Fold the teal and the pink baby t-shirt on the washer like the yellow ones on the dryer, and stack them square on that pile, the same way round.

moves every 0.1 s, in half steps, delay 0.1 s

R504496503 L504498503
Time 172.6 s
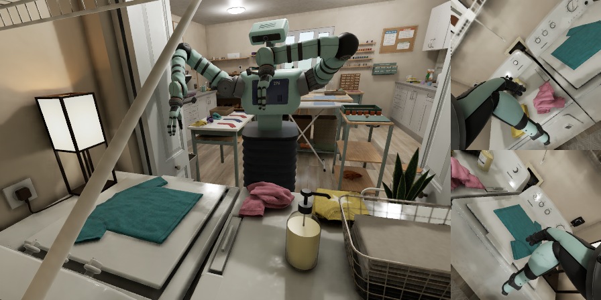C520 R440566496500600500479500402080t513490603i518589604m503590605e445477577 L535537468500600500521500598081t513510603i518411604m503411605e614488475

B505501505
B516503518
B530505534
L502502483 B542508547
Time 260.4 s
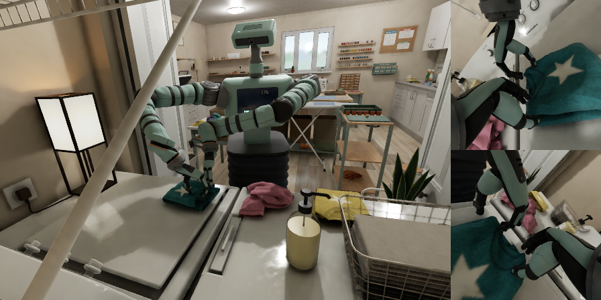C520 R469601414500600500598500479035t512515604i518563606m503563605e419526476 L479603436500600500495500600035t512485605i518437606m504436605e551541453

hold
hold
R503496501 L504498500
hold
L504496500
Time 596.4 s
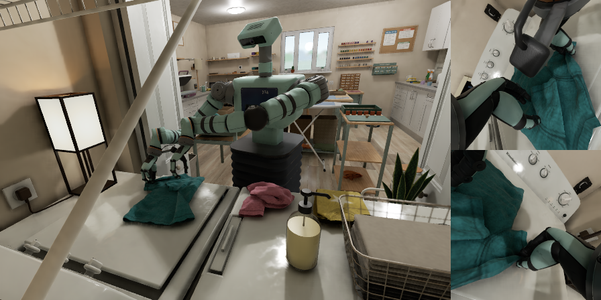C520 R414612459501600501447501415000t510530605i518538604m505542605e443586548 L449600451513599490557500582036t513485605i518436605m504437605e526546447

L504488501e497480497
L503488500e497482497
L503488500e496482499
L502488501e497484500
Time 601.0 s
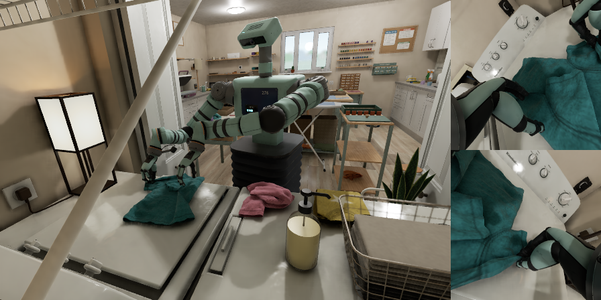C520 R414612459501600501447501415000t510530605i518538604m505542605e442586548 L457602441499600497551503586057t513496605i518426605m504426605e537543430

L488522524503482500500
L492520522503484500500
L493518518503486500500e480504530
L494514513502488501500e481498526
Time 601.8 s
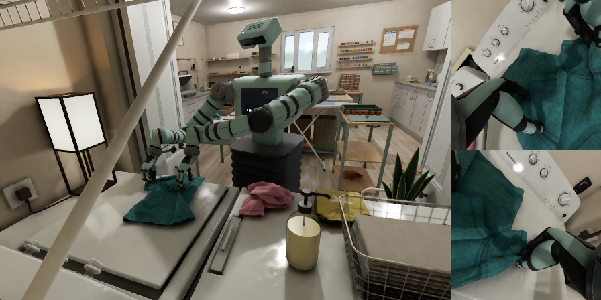C520 R414612459501600501447501415000t510530605i518538604m505542605e442586548 L454610448500600500534500594057t513496605i518426605m504426605e529547442

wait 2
L503498500
hold
L503500500
hold
L502500501
hold
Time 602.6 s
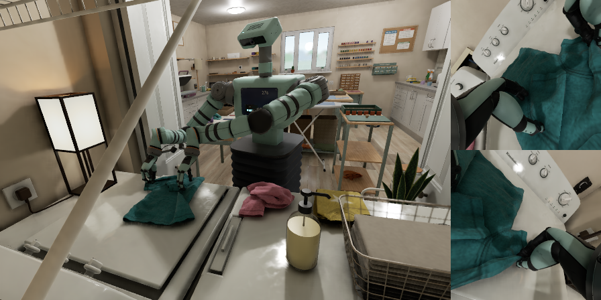C520 R414612459501600501447501415000t510530605i518538604m505542605e442586548 L454610448500600500534500594057t513496605i518426605m504426605e529547442

hold
hold
L506498499
L508498499
L511498499
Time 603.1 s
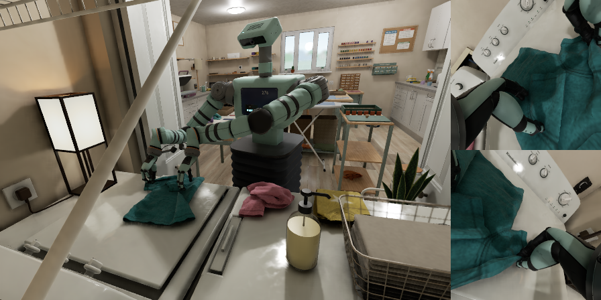C520 R414612459501600501447501415000t510530605i518538604m505542605e442586548 L454610448500600500534500594057t513496605i518426605m504426605e529547442

L511500499
L511500499
L513498497
L513500497
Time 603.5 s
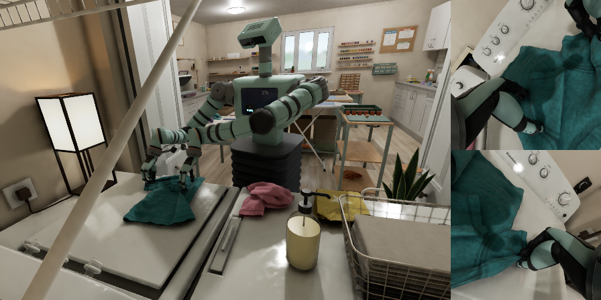C520 R414612459501600501447501415000t510530605i518538604m505542605e442586548 L456611447500600500535500594058t513496605i518426605m504426605e530548440

L511500499
L511500499
L511500499
L513500497
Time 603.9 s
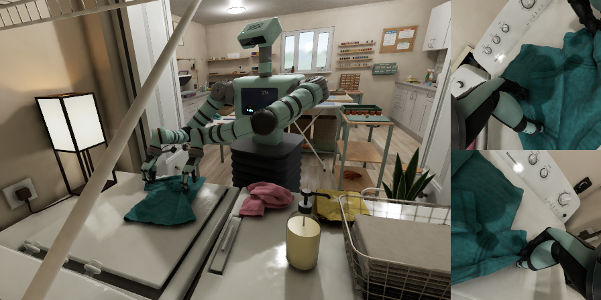C520 R414612459501600501447501415000t510530605i518538604m505542605e442586548 L458611447500600500535500594058t513496605i518426605m504426605e532548438

L513500497
L511502499t500499500
L511502499
L513500497
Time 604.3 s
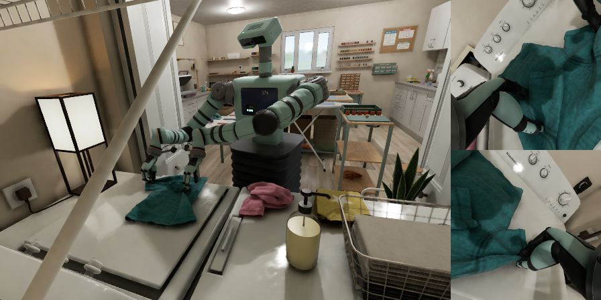C520 R414612460501600501447501415000t510530605i518538604m505542605e442586548 L460612447500600500535500594057t513496605i518426605m504426605e533548437

L513500497t499500500
L510500498m499500500
Lt498500500
L504500501
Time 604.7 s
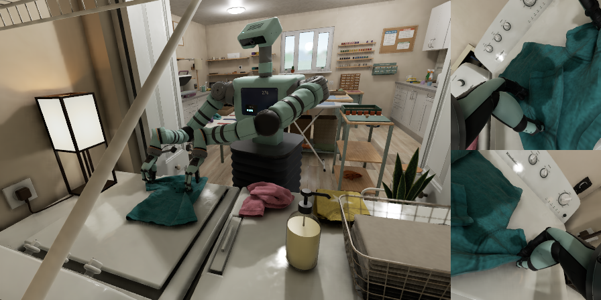C520 R414612459501600501447501415000t510530605i518538604m505542605e442586548 L461612446500600500535501594057t514496605i518426605m504426605e534548435

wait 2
L504500501
L508500499
L511502499
L511500499
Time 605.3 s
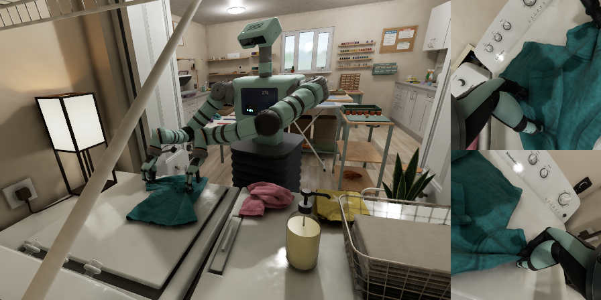C520 R414612459501600501447501415000t510530605i518538604m505542605e442586548 L462612446500600500535500594057t513495605i518426605m503426605e535548435

L510500498
L510502498t498500499
L511500499
L511500499
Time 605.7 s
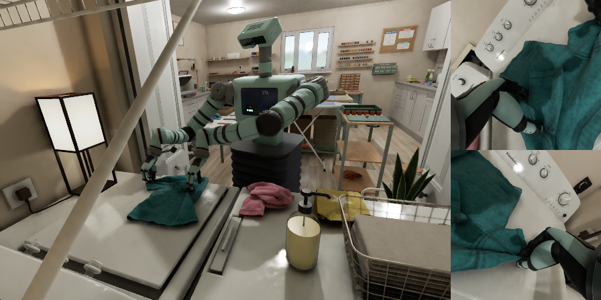C520 R414612459501600501447501415000t510530605i518538604m505542605e442586548 L464612446500600500535500594057t513495604i518426605m503426605e536548434

L508500499
Li500500501
Lt499501501m500501501
hold
Lt500501501
L503490500500500500500t501496500i500502500m500505500
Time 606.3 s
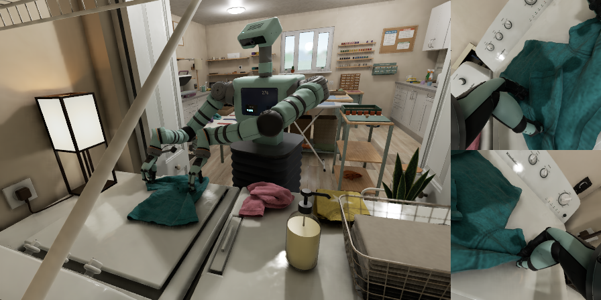C520 R414612459501600501447501415000t510530605i518538604m505542605e442586548 L465612445500600499535501594057t512496604i518426606m504426605e536548433

L504476498499502502500
L505464497
L505458497499504502500t500498500i500503500
L507458495497508500500t501493500i500503500m500503500
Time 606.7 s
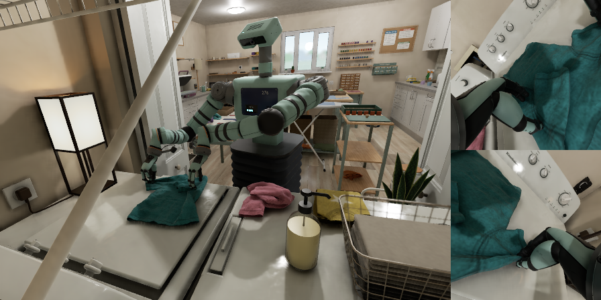C520 R414612459501600501447501415000t510530606i518538604m505542605e442586548 L465608445499600499536501593051t512492605i518428606m504430606e537545431

L509466492497512500500t500499500i500499500m500500499
L509470486497516500500i500500499m500499500
L507472482499520502500
L509474476499522502500
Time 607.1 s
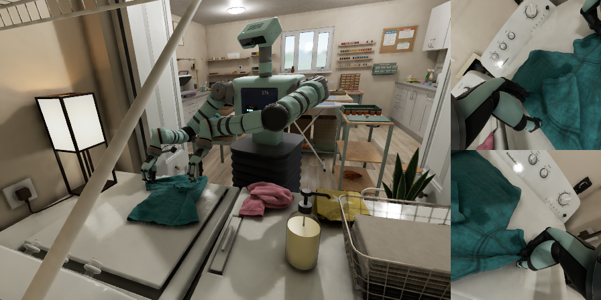C520 R414612459501600501447501415000t510530605i518538604m505542605e442586548 L466600443498600497544504590047t513490605i518429606m504431605e540541427

L511476470497524500500
L511476465497526500500
L510478459498528499500
L510482456498528499500
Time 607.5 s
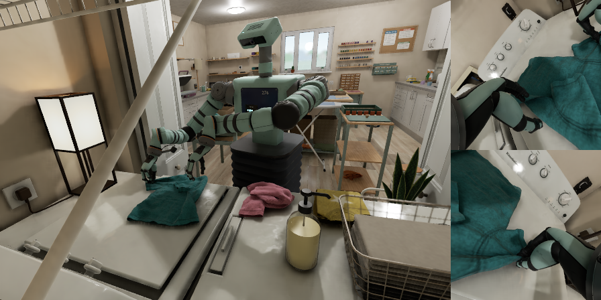C520 R414612459501600501447501415000t510530605i518538604m505542605e442586548 L468595437497600496559505580048t513491605i518430605m504430606e547539420

L510486456497528500500
L510490456497528500500
L510494456498528499500
L510496459498528499500
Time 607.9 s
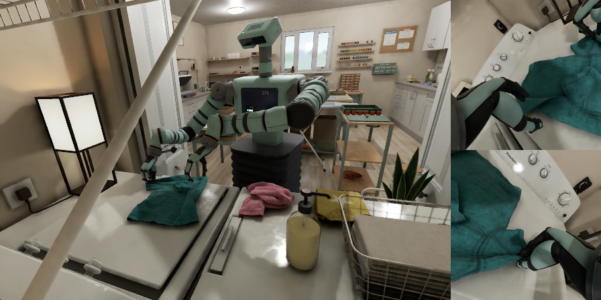C520 R414612459501600501447501415000t510530605i518538604m505542605e442586549 L469592427497600494575506565048t513491605i518430605m504430606e556537415

L509496461498528499500
L509498461500526500500
L507498462500526500500
L506496464498526499500
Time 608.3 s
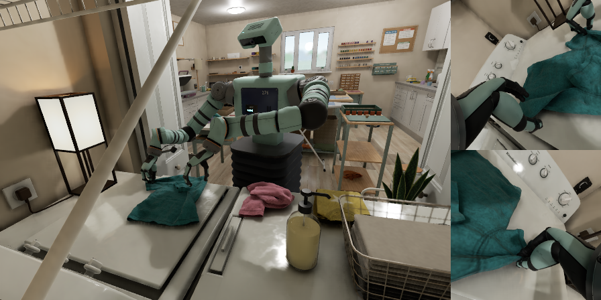C520 R414612459501600501447501415000t510530605i518538604m505542605e442586549 L471592418497600494587506548048t513491605i518430605m504430606e564537411

L506498464498524499500
L506498467500522500500
L507498469498522499500
L505498471498520499500e507492498
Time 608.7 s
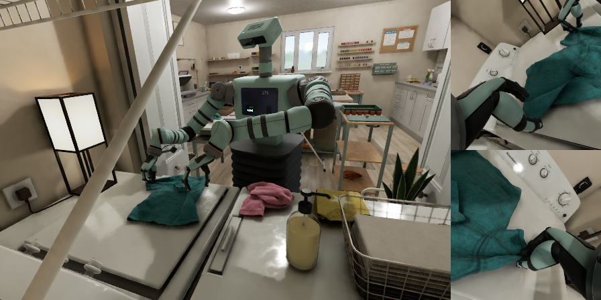C520 R414612459501600501447501415000t510530605i518538604m505542605e442586549 L472592410496600495595505531048t513491605i518430605m504430606e568537410

L506498474498518499500
L503498477498514499500
L504498480500512500500
L503498487500510500500
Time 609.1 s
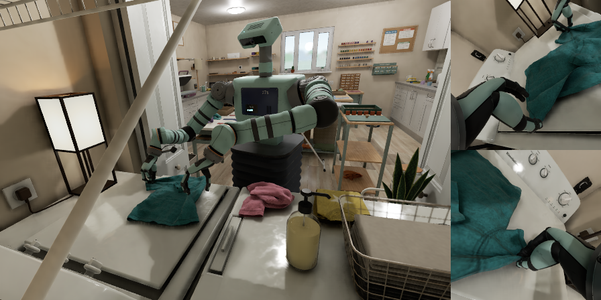C520 R414612459501600501447501415000t510530605i518538604m505542605e443586549 L473592404497600494598504518048t513491605i518430605m504430606e569535409

hold
hold
L502496501
hold
L501500498500498500500t500495500i500506501m500505500
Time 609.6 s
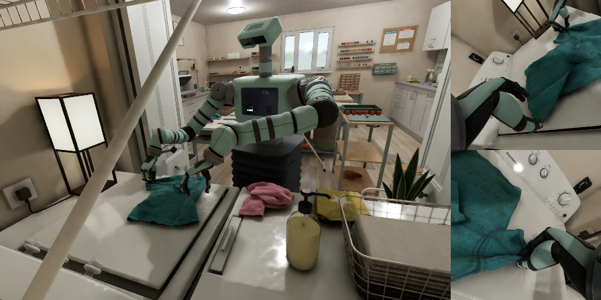C520 R414612459501600501447501415000t510530605i518538604m505542605e443586549 L473592402496600494599504514048t513491605i518430605m504430606e570536409

L502506494501496498500
L502514491503492500500t500495500i500505500m500505500
L500520490503488500500m500502500
L499524489504488498500t501490499i500506499m500504499
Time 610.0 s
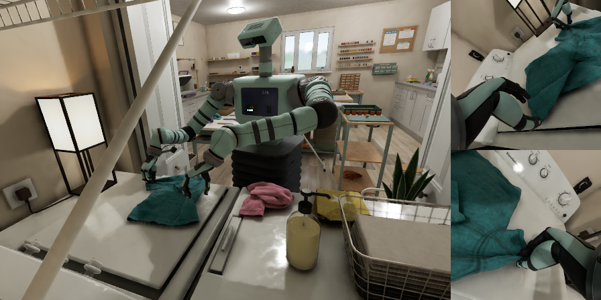C520 R414612459501600501447501415000t510530606i518538604m505542605e443586549 L473594401497600495598504517039t513486605i517435606m504435606e569537409

L499526489504486498500t500499500i500502500m500501500
L499530492504486498500i500499500
L501532496504486498500i500498500
L501532496503486497500
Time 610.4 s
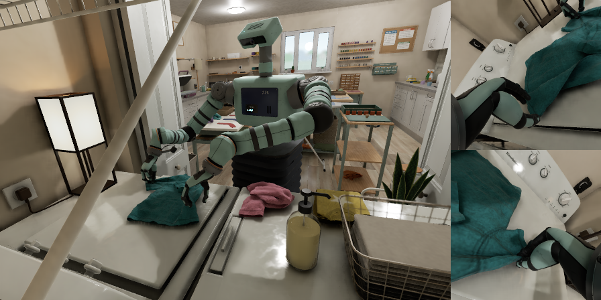C520 R414612459501600501447501415000t510530606i518538604m505542605e443586549 L472601398499600498596501527033t513483604i517438605m504437605e567540411

L500530497503490497500
L500528500501492498500
L500524500501492498500
L502516501
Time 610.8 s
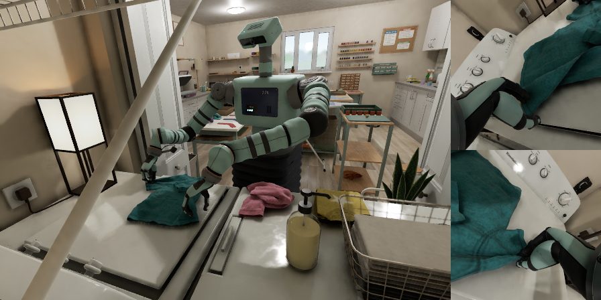C520 R414612459501600501447501415000t510530606i518538604m505542605e443586549 L472608397501600500594499535035t513485605i518437605m504437605e564544412

hold
L502498501
hold
hold
hold
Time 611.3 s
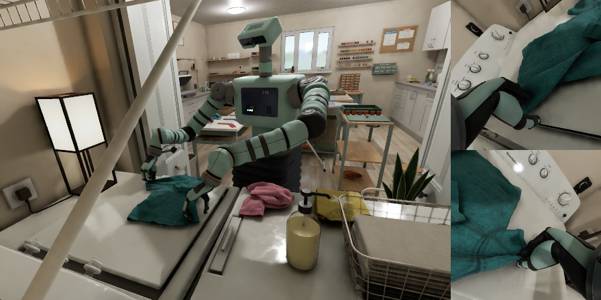C520 R414612459501600501447501415000t510530605i518538604m505542605e443586549 L472610398502600501593498537035t513485605i518437605m504437605e564545413

hold
L502500501
L502502501
L502502501
L502502501
L502504501
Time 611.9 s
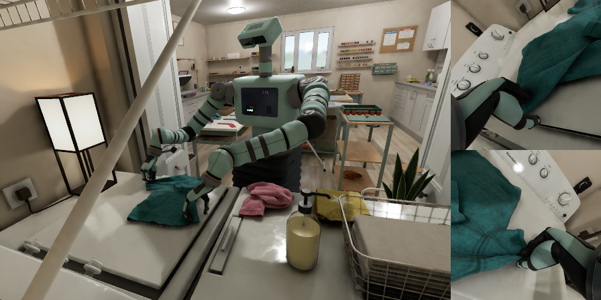C520 R414612459501600501447501415000t510530605i518538604m505542605e443586549 L472611397502600501593498537035t513485605i518437605m504437605e563546413

L502504501
L503502503
L503504503
hold
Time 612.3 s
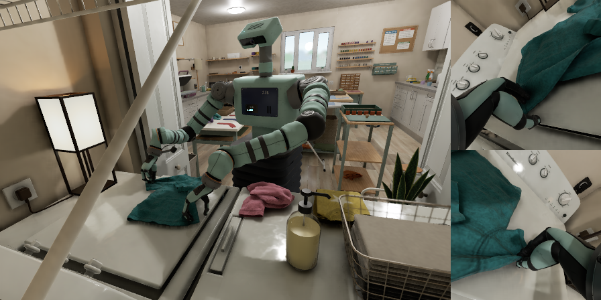C520 R414612459501600501447501415000t510530605i518538604m505542605e443586549 L472612397501600501593498537035t513485605i518437605m504437605e563546413

hold
Li500500501
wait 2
Lt500495500i500505500m500505500
Li500507500
Lt500495500m500505500
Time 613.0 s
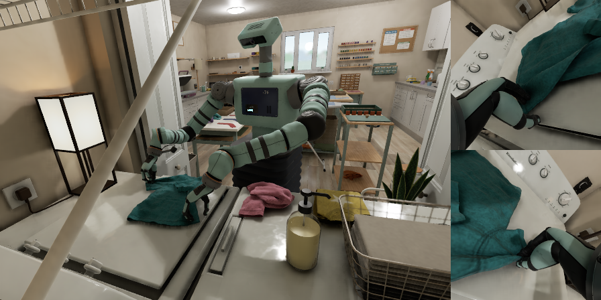C520 R414612459501600501447501415000t510530605i518538604m505542605e443586549 L472612398501600501593499537031t513482605i517439606m504439605e563547413

Lt500495500i500507500m500505500
Lt500496500i500507500m500505500
Lt500496500i500507500m500505500
Lt500496500i500507499m500505500
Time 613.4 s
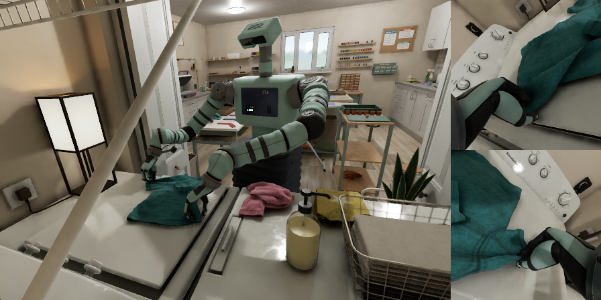C520 R414612459501600501447501415000t510530605i518538604m505542605e443586549 L472612398501600501593499537018t513477605i517447606m504446605e563547413

Lt500496500i500507499m500505500
Lt500495500i500506500m500505500
Lt500495500i500505500m500504500
L504504501t500495500i500505500m500504501
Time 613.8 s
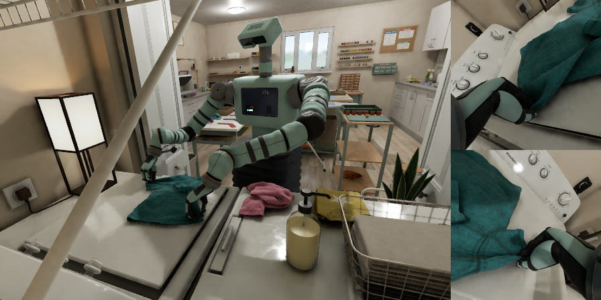C520 R414612459501600501447501415000t510530605i518538604m505542605e443586549 L472612398501600501593499537007t513472605i517455606m504452605e563547413

Lt500494500i500506499m500504500
Lt500494499m500505500
Lt500493499i500505498m500505500
Lt500496499i500502499m500505500
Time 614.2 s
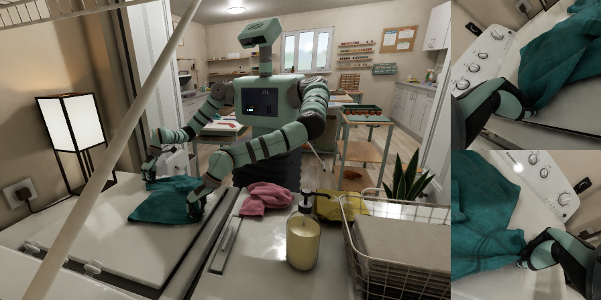C520 R414612459501600501447501415000t510530605i518538604m505542605e443586549 L472612397501600501593499537000t513470605i518458606m504457605e563547413

Lm500505500
Lt501488496i499507497m500502498
Lt502479492i498513495m500504497
Lt503472488i498517492m500506496
L502504501
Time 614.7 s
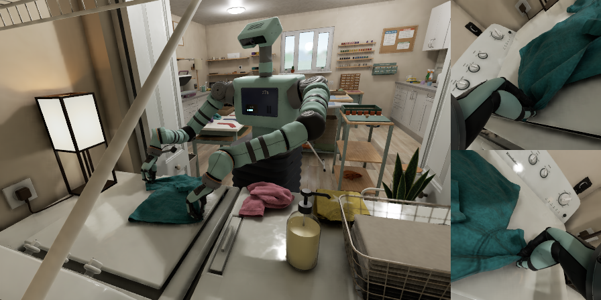C520 R414612459501600501447501415000t510530605i518538604m505542605e443586549 L472612397501600501593499537000t513470605i519458605m503459605e563547413

hold
L501504498t504473488i497516492
L500504497
L498504499
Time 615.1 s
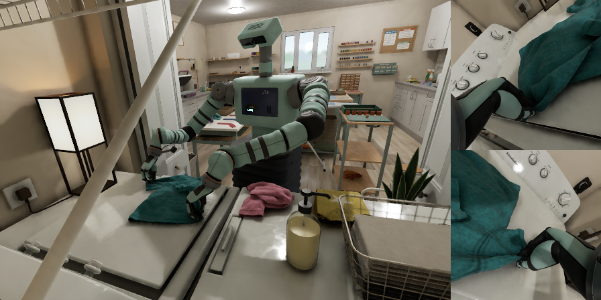C520 R414612460501600501447501415000t510530605i518538604m505542605e443586549 L472612398501600501593498537000t511469605i518459605m502460604e563547414

L498504499
L498504499m502507497
L498504499
L498504499
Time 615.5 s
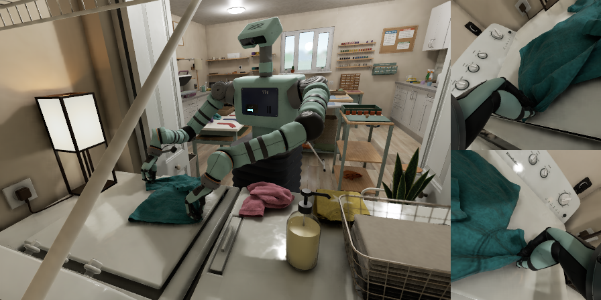C520 R414612460501600501447501415000t510530605i518538604m505542605e443586548 L471612397501600501593498537000t511469605i518460605m502460604e562547414

L498502499
L497502497
L496504499
hold
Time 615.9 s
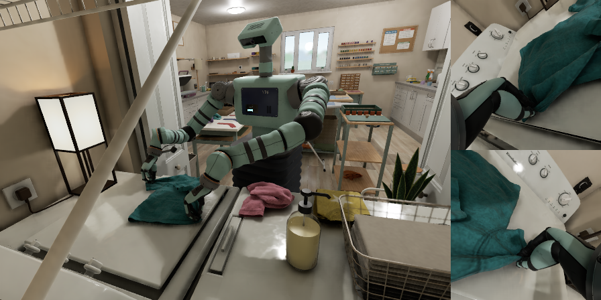C520 R414612460501600501447501415000t510530605i518538604m505542605e443586548 L470612397502600501593498537000t511469605i518460605m502460605e561547414

L500504500
hold
hold
L502502501
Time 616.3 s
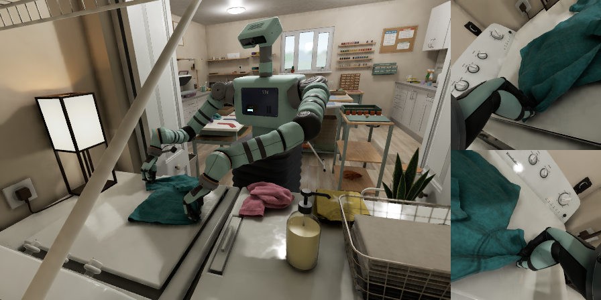C520 R414612460501600501447501415000t510530605i518538604m505542605e443586549 L470612397502600501593498537000t511469605i518460605m502460605e561547415

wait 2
L501492498
L501484496499502502500
L499476494497504503500t505472488
L501472493496504505500
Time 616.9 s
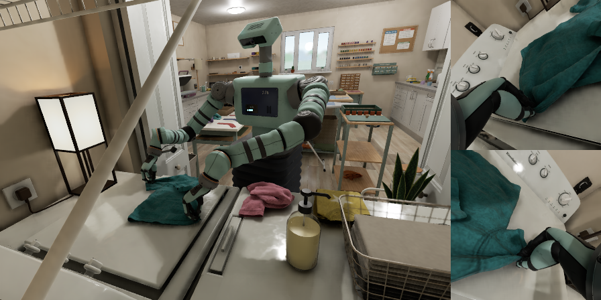C520 R414612459501600501447501415000t510530606i518538604m505542605e443586549 L469611396501600500593499536000t511469605i518460605m502460605e561546414

L499470492498504506500
L499470492498506506500i497516492m503508496
L498476493496506505500
L495482493496506505500
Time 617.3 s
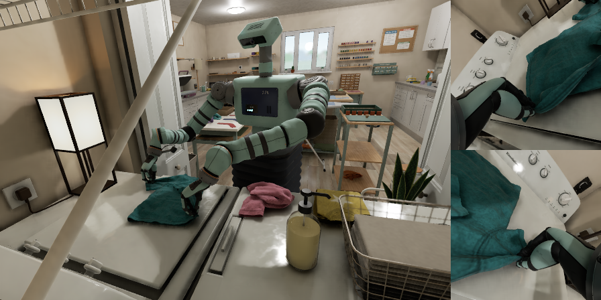C520 R414612459501600501447501415000t510530605i518538604m505542605e443586549 L469605394497600498595503533000t511468605i518460605m503459605e563544413

L487486494495506506500
L478490498497506507500
L472492500497508507500
L468494502494508508500
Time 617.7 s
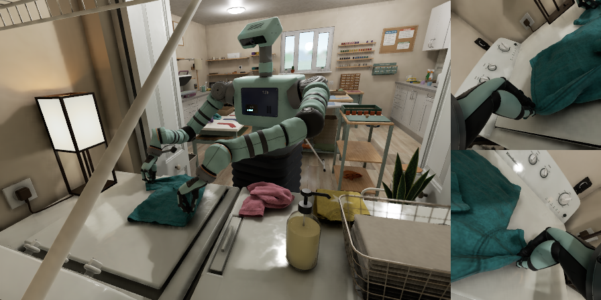C520 R414612459501600501447501415000t510530605i518538604m505542605e443586549 L465603393493600496596508528000t511468605i518460605m507458606e561544414

L468496505494506508500
L474500507494504508500
L479506506494502508500
L484512507494502508500
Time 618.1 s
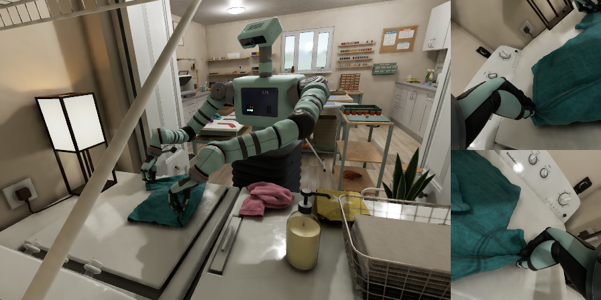C520 R414612459501600501447501415000t510530605i518538604m505542605e443586549 L458602393487599492596514523000t511468605i518461605m507458606e556546417

L486514504494504508500
L488514506495504506500
L491514505496502505500
L495512503496500505500
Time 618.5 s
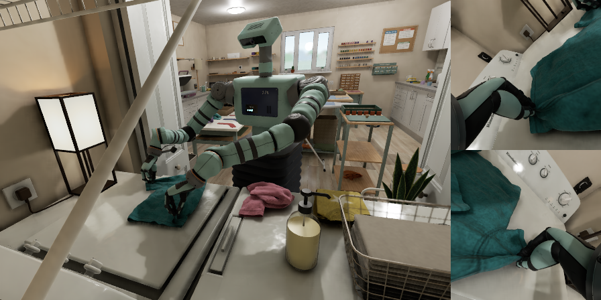C520 R414612459501600501447501415000t510530606i518538604m505542605e443586549 L454606394482598488596520520000t511468605i518461605m507458606e554549419

L497506503
hold
hold
hold
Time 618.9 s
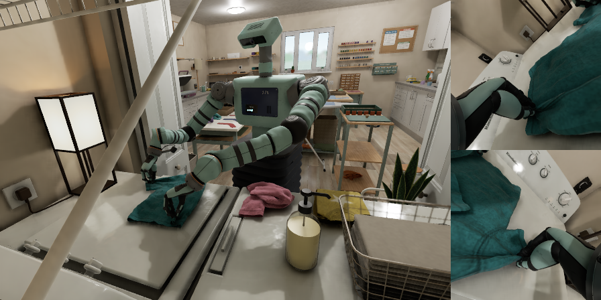C520 R414612459501600501447501415000t510530605i518538604m505542605e443586549 L453608394480597487596522519000t511468605i518461605m507458606e553551420

Lt504476490i498512494m497508496
Lt503492496i499497499m497497498
Lt502512499i500479502m498484500
Lt503519499i500473501m499478499
Lt502521500i500478500m499481500
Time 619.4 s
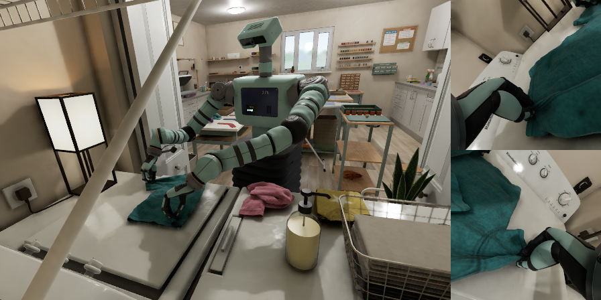C520 R414612459501600501447501415000t510530606i518538604m505542605e443586549 L453608394480597487596522519010t512471604i518449606m504449605e553551420

Lt500512500i500490499
Lt500504500i500498499
Lm500499500
hold
hold
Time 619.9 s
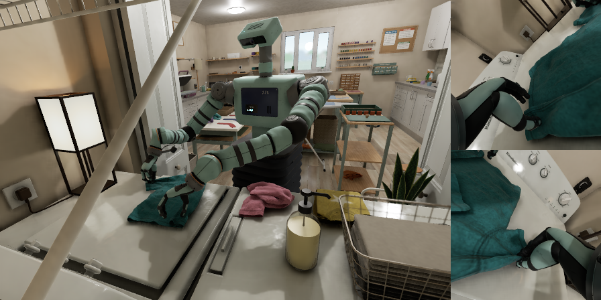C520 R414612459501600501447501415000t510530605i518538604m505542605e443586549 L453608394480597487596522519040t513487604i518434605m503434605e553551420

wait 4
L503494500
L503490500
L502486501
L503486503
L503486503
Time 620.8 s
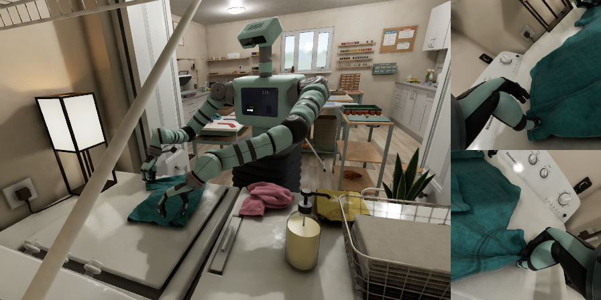C520 R414612459501600501447501415000t510530606i518538604m505542605e443586549 L453606394480597487596522519040t513487604i518434605m503434605e553550420

L503486503
L502488501
hold
hold
